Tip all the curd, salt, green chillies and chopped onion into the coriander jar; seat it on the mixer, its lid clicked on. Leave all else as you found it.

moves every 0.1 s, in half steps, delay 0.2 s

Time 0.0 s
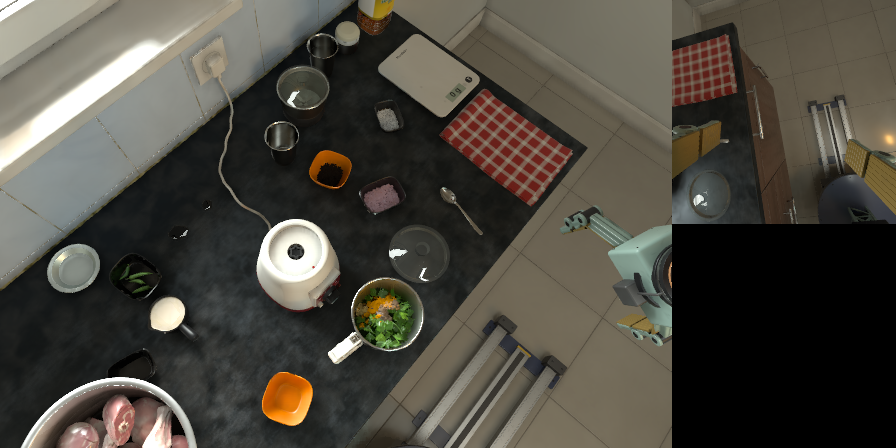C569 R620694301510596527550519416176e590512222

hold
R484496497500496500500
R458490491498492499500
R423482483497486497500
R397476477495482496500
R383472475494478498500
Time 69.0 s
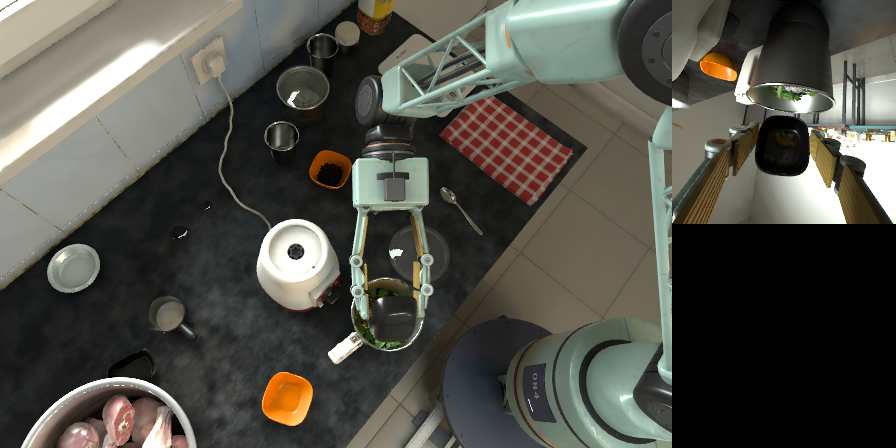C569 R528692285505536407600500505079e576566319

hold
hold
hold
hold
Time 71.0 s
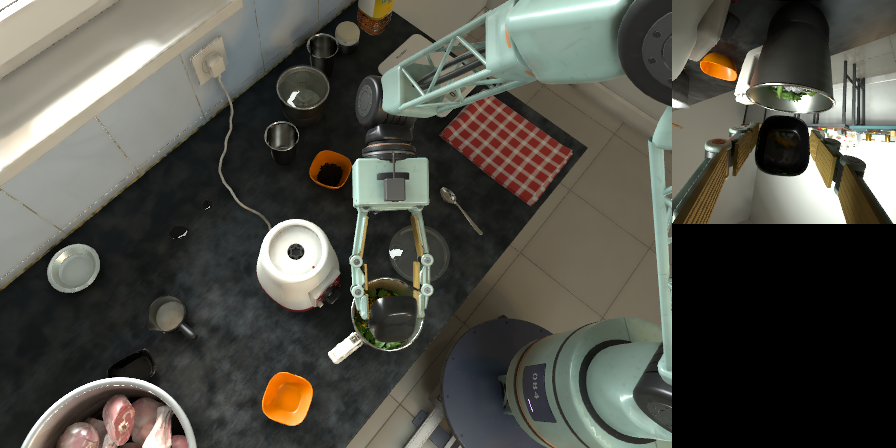C569 R528692285505536407600500505079e576566319

hold
hold
hold
hold
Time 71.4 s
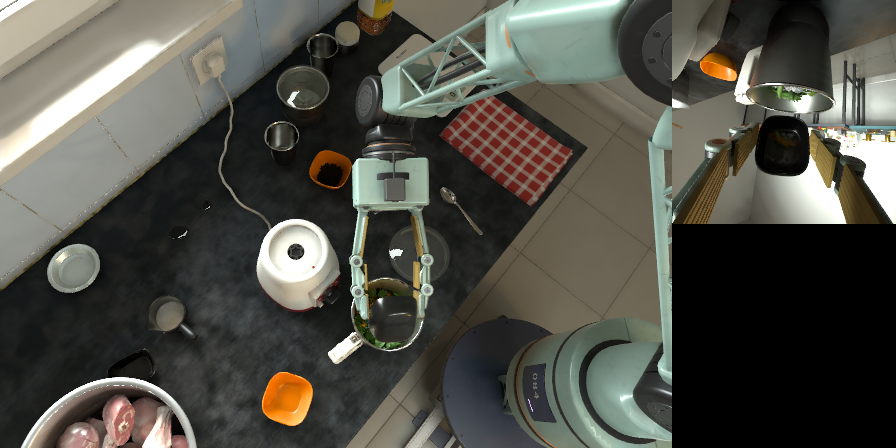C569 R528692285505536407600500505079e576566319

hold
R500498503513500500500
R501496506527500502500
R502494501543500502500
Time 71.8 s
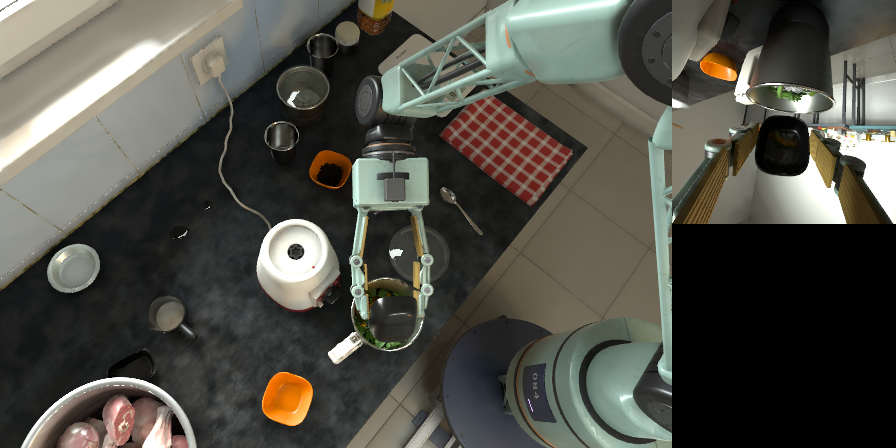C569 R528692285505536407600500505079e576566319

R500494497553500502500
R500490487556500502500
R500488482557500503500
R502488476557500503500
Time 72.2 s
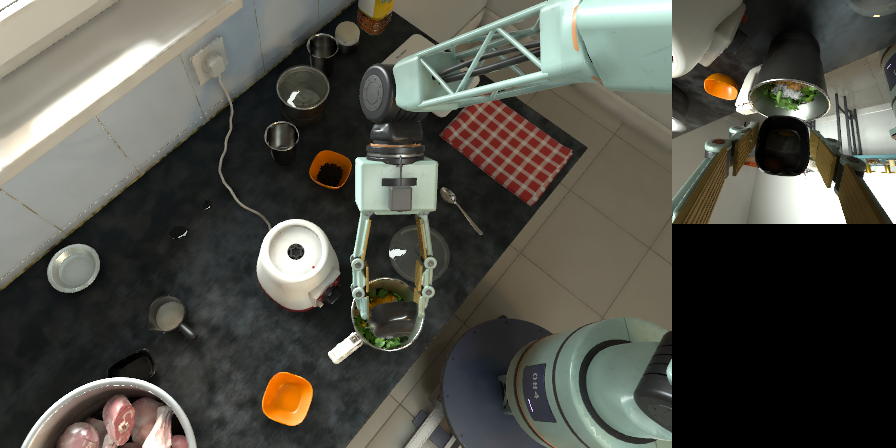C569 R528691285505561421600500506079e586555306

R503488474558500502500
R500488474556500502500
R502490476551500504500
R501490477546500504500
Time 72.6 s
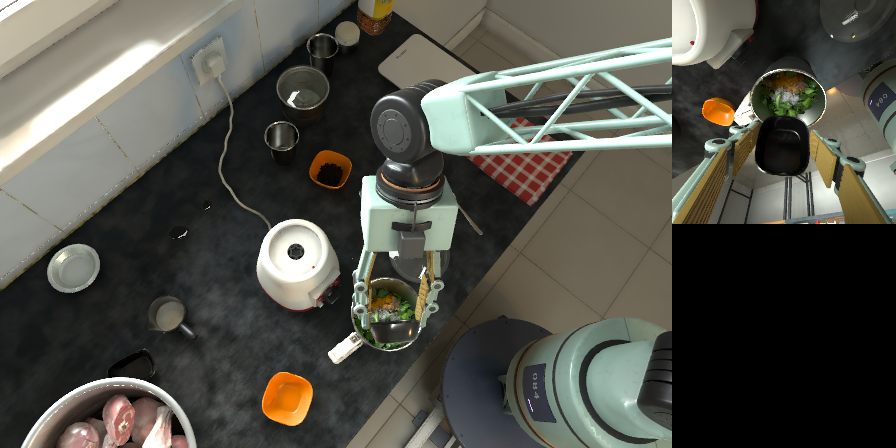C569 R528688280503590456600499505079e608539276

R502492478543500505500
R501494480541500503500
R501494480540500502500
R501494480538500501500
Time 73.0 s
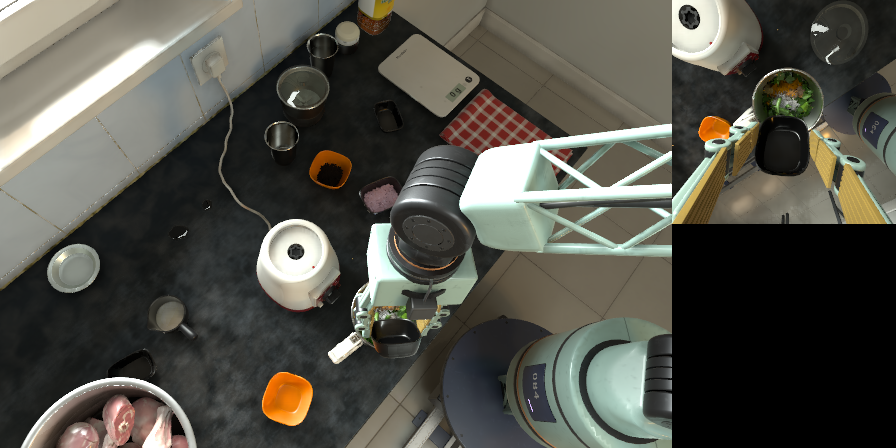C569 R528687276501599484600500505079e619535265

R501496480537500499500
R497496485536498501500
R488492490537498502500
R480488493539498504500
